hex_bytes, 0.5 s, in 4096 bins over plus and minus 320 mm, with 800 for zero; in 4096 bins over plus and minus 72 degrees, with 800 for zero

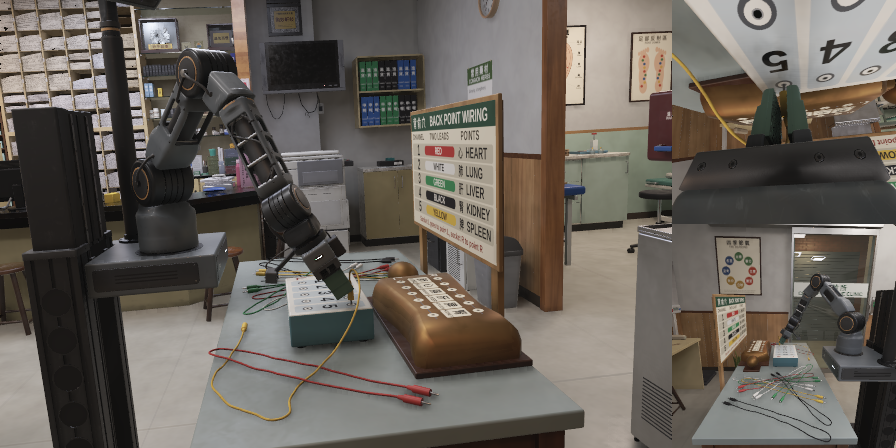R -6 285 963, 50 86 7, -13 0 99, 11. Base. Camera 390, -1 16 99, 100 6 0

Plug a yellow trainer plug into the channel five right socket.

82B7FF84D800800800FFF800800800
